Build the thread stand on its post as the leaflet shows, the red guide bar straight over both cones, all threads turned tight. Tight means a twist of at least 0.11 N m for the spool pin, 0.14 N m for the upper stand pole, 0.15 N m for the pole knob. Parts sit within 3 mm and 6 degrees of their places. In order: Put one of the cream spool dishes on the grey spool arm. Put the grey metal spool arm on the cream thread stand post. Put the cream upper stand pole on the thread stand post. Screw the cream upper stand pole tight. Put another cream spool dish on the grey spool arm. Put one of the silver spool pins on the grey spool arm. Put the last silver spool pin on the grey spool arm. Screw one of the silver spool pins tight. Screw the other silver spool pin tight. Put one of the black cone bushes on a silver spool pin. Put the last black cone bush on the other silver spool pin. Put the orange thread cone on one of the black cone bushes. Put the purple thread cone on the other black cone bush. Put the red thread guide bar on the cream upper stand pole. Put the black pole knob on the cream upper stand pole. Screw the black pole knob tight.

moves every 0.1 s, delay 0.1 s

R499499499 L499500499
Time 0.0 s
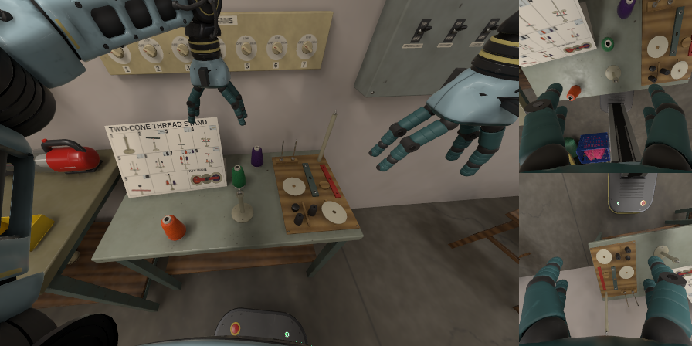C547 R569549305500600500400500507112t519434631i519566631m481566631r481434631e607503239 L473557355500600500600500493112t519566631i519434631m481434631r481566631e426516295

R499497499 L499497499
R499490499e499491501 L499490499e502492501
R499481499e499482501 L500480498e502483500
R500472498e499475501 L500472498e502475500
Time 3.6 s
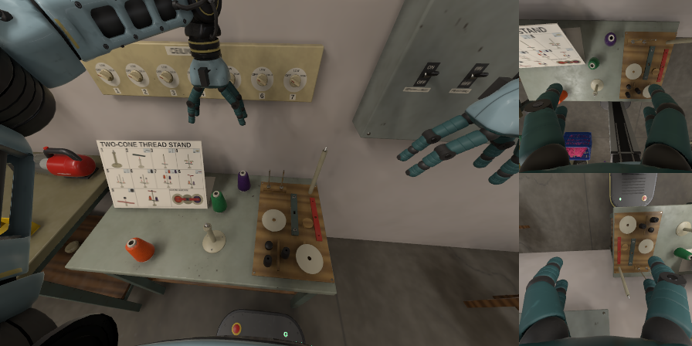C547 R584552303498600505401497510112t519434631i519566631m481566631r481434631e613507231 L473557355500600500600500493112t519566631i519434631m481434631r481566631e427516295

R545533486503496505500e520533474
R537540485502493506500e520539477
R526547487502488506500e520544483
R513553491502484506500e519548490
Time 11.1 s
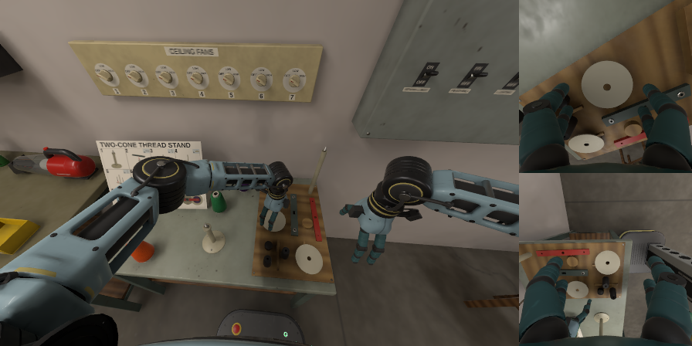C547 R565613300500600500493500400112t519434631i519566631m481566631r481434631e624547253 L514651336500600500555500583101t519559632i519442632m481442632r481559632e449568305

hold
L499512500
L500525501
L500534501
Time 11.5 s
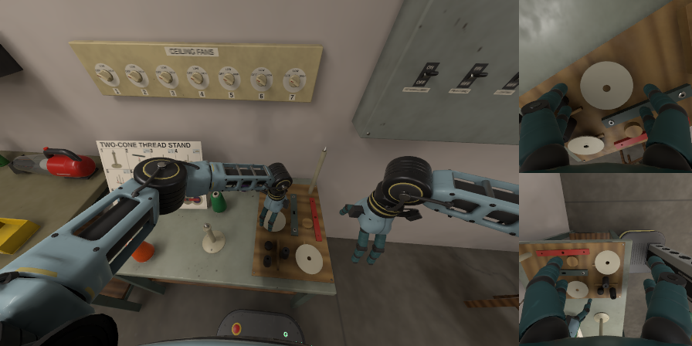C547 R565613300500600500493500400112t519434631i519566631m481566631r481434631e624547253 L514653336500600500556500583103t519560631i519441631m481440631r481560631e450569305

L499532500
L499522500
hold
L499503499
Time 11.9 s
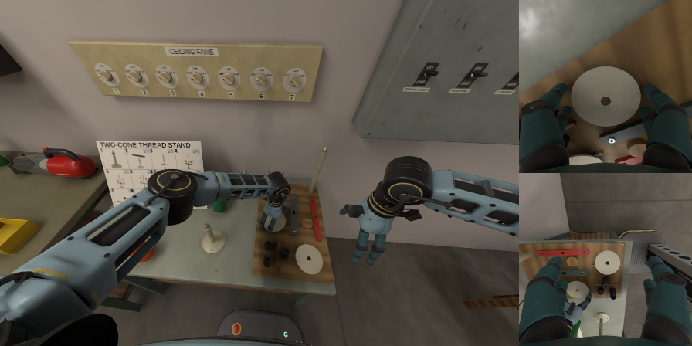C547 R565613300500600500493500400112t519434631i519566631m481566631r481434631e624547253 L514663337500600500556500583103t519560631i519440631m481440631r481560631e453575302

hold
hold
Lt500489500i500511500m500511500r500489500
hold
Lt500492500i500507500m500507500r500492500
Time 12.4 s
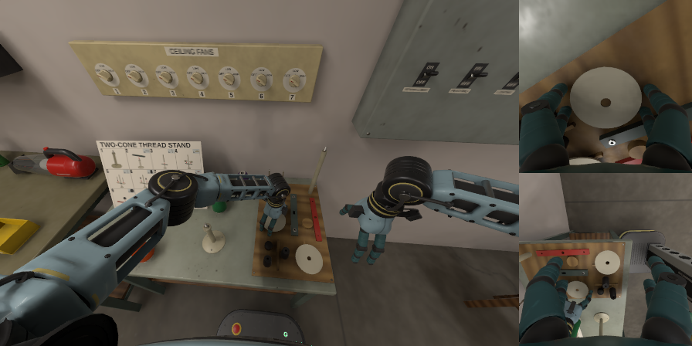C547 R565613300500600500493500400112t519434631i519566631m481566631r481434631e624547253 L514663337500600500556500583100t519558632i519442631m481442631r481559631e454575302

Li500506501m500506501r500494501
Lt500492501i500516502m500516502r500485502
Lt500485501i500526501m500526501r500475501
L498492499i500524500
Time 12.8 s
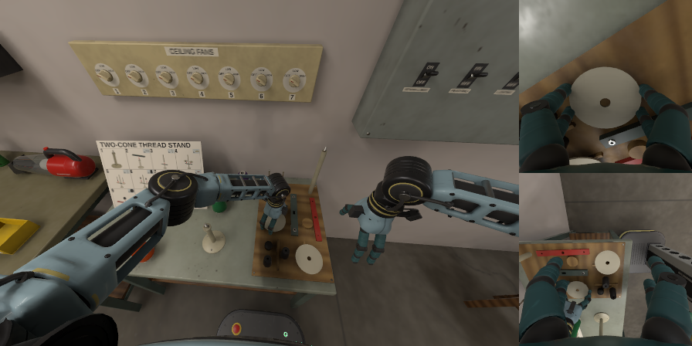C547 R565613300500600500493500400112t519434631i519566631m481566631r481434631e624547253 L514663337500600500556500583087t519551631i519448632m481448632r481553632e454575302

L496479500
L489465501
L478455502i500522500m500523500
L467451502
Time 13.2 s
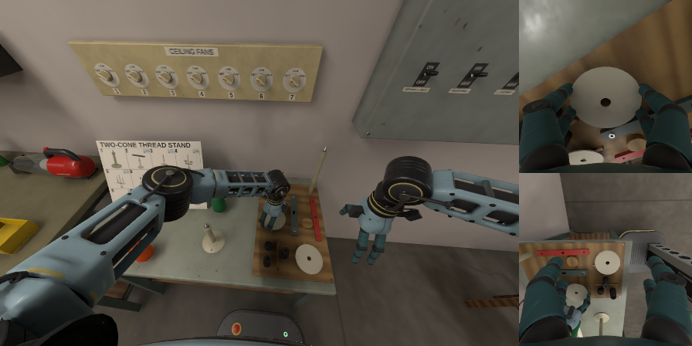C547 R565613300500600500493500400112t519434631i519566631m481566631r481434631e624547253 L513658337500600501556499583085t519551631i519450632m481449632r481552632e450572304

L461449503
L459449504
L458448504
L459448504
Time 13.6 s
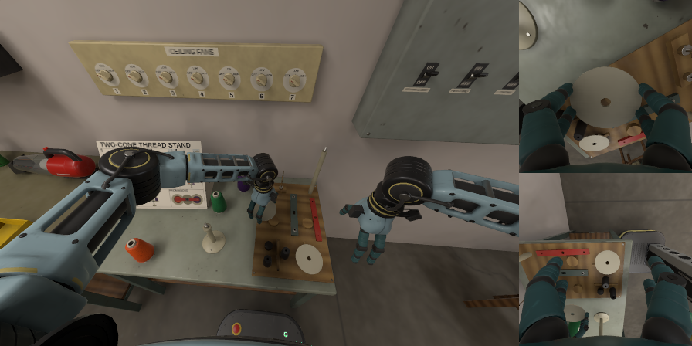C547 R565613300500600500493500400112t519434631i519566631m481566631r481434631e625547253 L502641338501600501556499583085t519551631i519450632m481449632r481552632e435562306

L458448504
L458448504
L458449504e467473489
L462454504
